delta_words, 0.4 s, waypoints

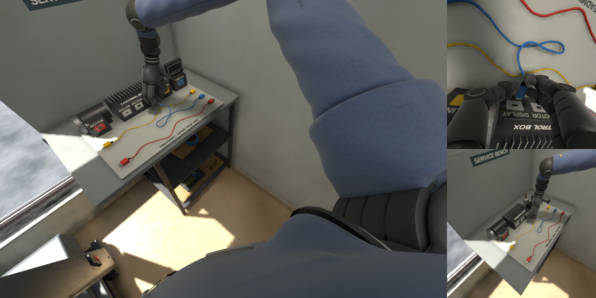R -323 529 705, -14 98 -15, -43 -20 -88, 8, tips 0 -14 173, 15 13 176, -15 19 177. Base. Camera 597, 0 79 61, 100 0 0

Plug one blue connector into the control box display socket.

R left 2 away 3 tipaway 0 close 7t500525486i500481491m500475489 B500500500
